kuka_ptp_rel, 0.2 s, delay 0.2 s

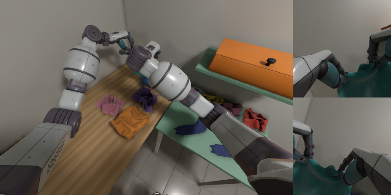R joints 60 21 -47 111 -21 -105 77, 777 -117 300, 51 -16 -84, 61 -62 49, 0, tips 23 48 153, 32 66 155, 3 61 154. L joints 65 13 -21 75 71 -64 -27, 884 -3 306, 13 -52 -84, -59 64 -49, 0, tips 21 -46 153, 30 -65 155, 5 -63 155. Torso joints 525. Base. Head -7 51. Camera 156 -9 694, 62 -8 -78, -12 -99 0

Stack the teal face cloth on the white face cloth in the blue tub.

R: PTP_REL {A1 -0.05, A2 0.09, A3 0.07, A4 0.11, A5 0.05, A6 0.02, A7 0.01}
L: PTP_REL {A1 0.00, A2 -0.03, A3 -0.04, A4 0.09, A5 -0.11, A6 0.00, A7 0.10}
